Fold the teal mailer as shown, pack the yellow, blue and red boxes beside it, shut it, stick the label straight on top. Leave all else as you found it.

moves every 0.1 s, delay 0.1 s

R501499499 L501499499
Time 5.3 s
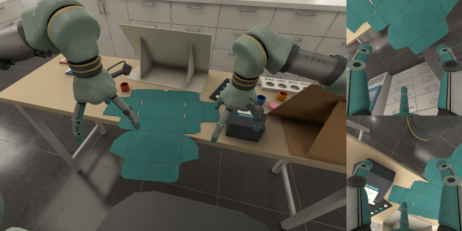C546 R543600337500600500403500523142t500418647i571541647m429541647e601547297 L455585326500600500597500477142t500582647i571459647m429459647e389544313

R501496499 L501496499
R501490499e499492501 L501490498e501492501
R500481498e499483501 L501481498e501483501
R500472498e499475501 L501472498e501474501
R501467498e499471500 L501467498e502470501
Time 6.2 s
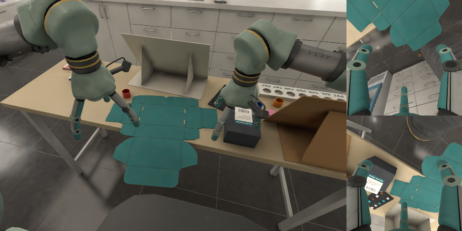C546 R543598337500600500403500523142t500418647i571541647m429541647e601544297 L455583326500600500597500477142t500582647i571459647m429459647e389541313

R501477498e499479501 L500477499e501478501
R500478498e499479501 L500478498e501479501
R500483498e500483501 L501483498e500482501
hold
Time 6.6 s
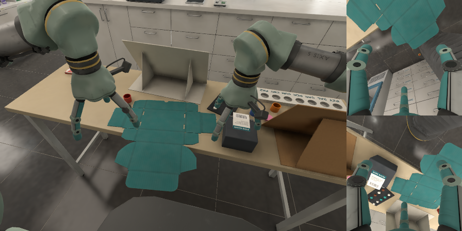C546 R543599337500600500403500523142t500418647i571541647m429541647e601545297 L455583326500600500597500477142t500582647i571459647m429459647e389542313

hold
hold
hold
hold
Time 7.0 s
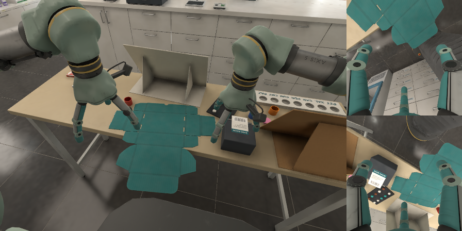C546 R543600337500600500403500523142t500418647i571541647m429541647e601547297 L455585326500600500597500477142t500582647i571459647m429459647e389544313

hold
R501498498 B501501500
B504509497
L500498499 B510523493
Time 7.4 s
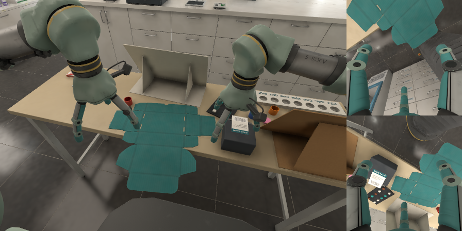C546 R543600337500600500403500523142t500418647i571541647m429541647e600547298 L455584327500600500597500477142t500582647i571459647m429459647e388544314

B516537489
B520546487
B521548487
B518543488
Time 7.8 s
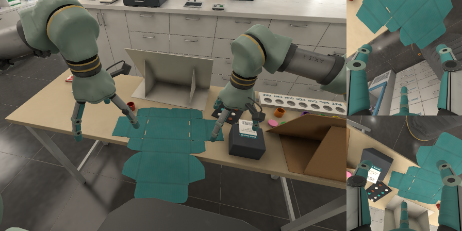C546 R543600337500600500403500523142t500418647i571541647m429541647e600547297 L455585327500600500597500477142t500582647i571459647m429459647e389544312

B513531491
B507515495
hold
B500500500
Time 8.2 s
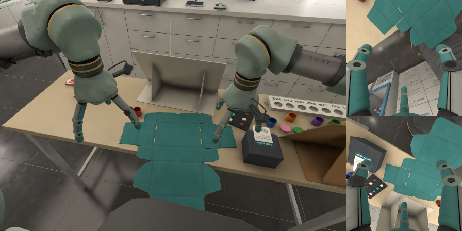C547 R545600336500600500403500523142t500418647i571541647m429541647e605546294 L457585325501600500597499477142t500582647i571459647m429459647e392543312

B500501499
B501503499
B502505499
B502506499
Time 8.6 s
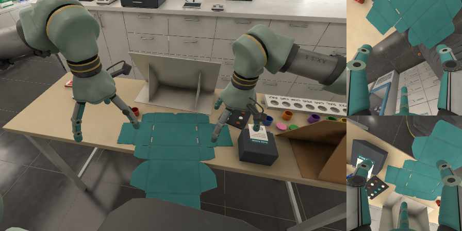C546 R543600337500600500403500523142t500418647i571541647m429541647e600547297 L455584327500600500597500477142t500582647i571459647m429459647e388543313

B503506498
B503507498
B503507498
B503508498
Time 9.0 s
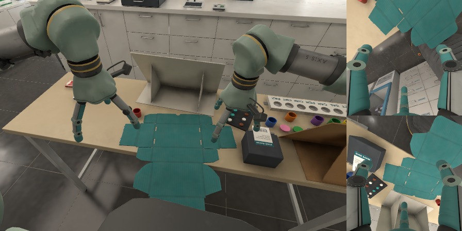C546 R543600337500600500403500523142t500418647i571541647m429541647e601546297 L455585326500600500597500477142t500582647i571459647m429459647e389543313

B504508498
B504509497
B504510497
B504511497
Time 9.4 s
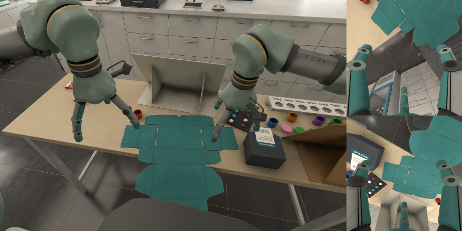C546 R543600337500600500403500523142t500418647i571541647m429541647e601546297 L455585326500600500597500477142t500582647i571459647m429459647e389543313

B504510497
B504510497
B505510497
B505510497
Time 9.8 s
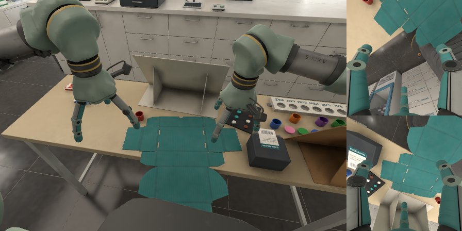C546 R543600337500600500403500523142t500418647i571541647m429541647e601547297 L455585326500600500597500477142t500582647i571459647m429459647e389543313

B504510497
L501499499 B504510497
B504510497
B504509498
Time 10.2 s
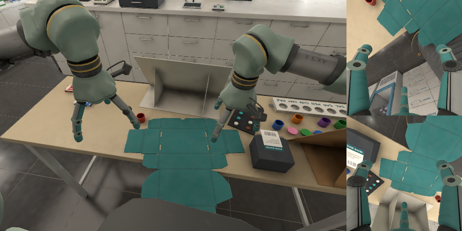C546 R543600337500600500403500523142t500418647i571541647m429541647e601546297 L455585326500600500597500477142t500582647i571459647m429459647e389543313

B503508498
B503508498
B503507498
B503506498
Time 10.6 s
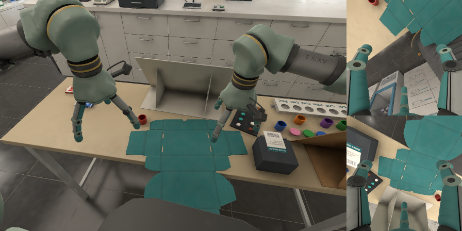C546 R543600337500600500403500523142t500418647i571541647m429541647e601546297 L455585326500600500597500477142t500582647i571459647m429459647e389543313

B503505498
B502505498
B501504499
B501503500
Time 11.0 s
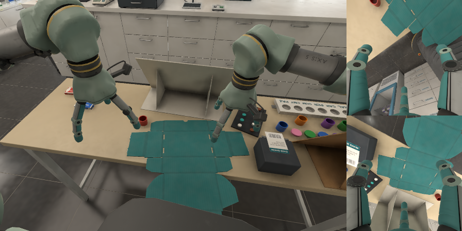C546 R543600337500600500403500523142t500418647i571541647m429541647e601546296 L455585326500600500597500477142t500582647i571459647m429459647e389543313

hold
hold
hold
B501501499
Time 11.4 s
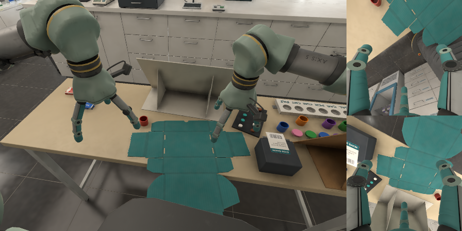C546 R543600337500600500403500523142t500418647i571541647m429541647e601546297 L455585326500600500597500477142t500582647i571459647m429459647e389543313

B501502499
B501503499
B501503499
B502504499
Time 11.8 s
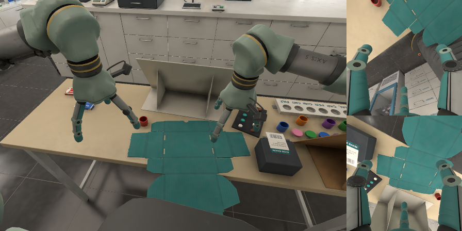C546 R543600337500600500403500523142t500418647i571541647m429541647e601546297 L455585326500600500597500477142t500582647i571459647m429459647e389543313

B502504499
B502505499
B502505498
B502505498
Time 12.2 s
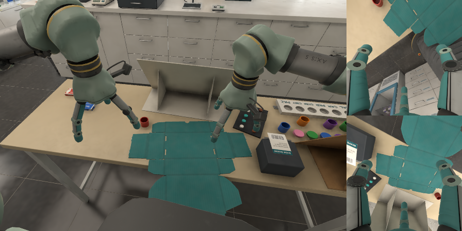C546 R543600337500600500403500523142t500418647i571541647m429541647e601546297 L455585326500600500597500477142t500582647i571459647m429459647e389543313

B502505499
B502505499
B502504499
B502504499
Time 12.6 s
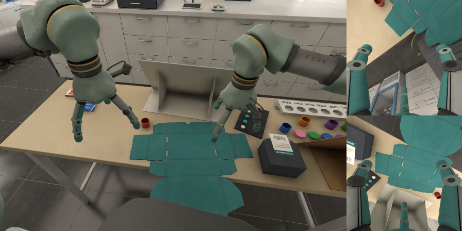C546 R543600337500600500403500523142t500418647i571541647m429541647e601546297 L455585326500600500597500477142t500582647i571459647m429459647e389543313

B501504499
B501503499
B501502499
hold
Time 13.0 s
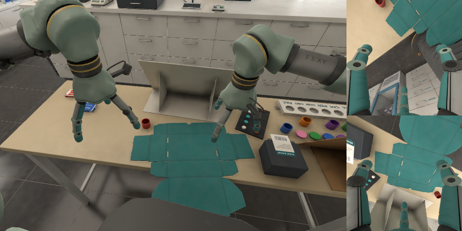C546 R543600337500600500403500523142t500418647i571541647m429541647e601546297 L455585326500600500597500477142t500582647i571459647m429459647e389543313

hold
hold
hold
hold
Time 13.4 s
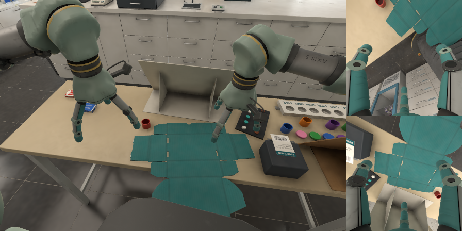C546 R543600337500600500403500523142t500418647i571541647m429541647e601546297 L455585326500600500597500477142t500582647i571459647m429459647e389543313

hold
hold
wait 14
R501499498500480500500t500505500i496498500m504498500 L514512507499499494500t500495500i496503500m505503500
R501499498500460500500t500512500i490494500m510494500 L527525516497498487500t500488500i489506500m511506500
